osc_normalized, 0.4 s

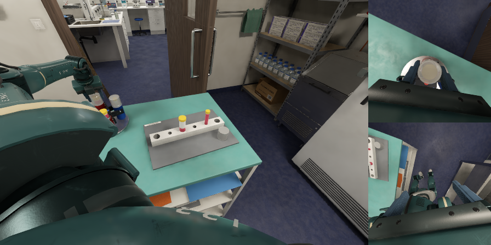R 310 -168 555, 0 0 -100, 0 -100 0, 110. L 255 822 134, 12 32 -94, 94 -33 1, 49. Base. Head 42 43. Camera 91 55 551, 54 49 -68, 67 -74 0

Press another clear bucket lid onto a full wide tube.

[0.000, 0.000, 0.000, 0.000, 0.000, 0.000, -1.00, -0.001, 0.003, -0.082, 0.000, 0.000, 0.000, 0.31, 0.000, 0.000, 0.000, 0.000, 0.000]
